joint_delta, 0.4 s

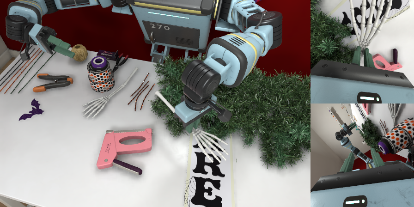R joints 96 75 -53 99 157 -66 39, 493 -282 205, 11 97 -20, -36 -15 -92, 50. L joints 143 20 -109 58 -67 92 86, 646 189 131, -1 0 -100, 78 -62 -1, 11. Torso joints 341. Camera 1084 197 762, -61 -17 -77, -27 96 0

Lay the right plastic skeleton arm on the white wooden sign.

L479523481408489506546489
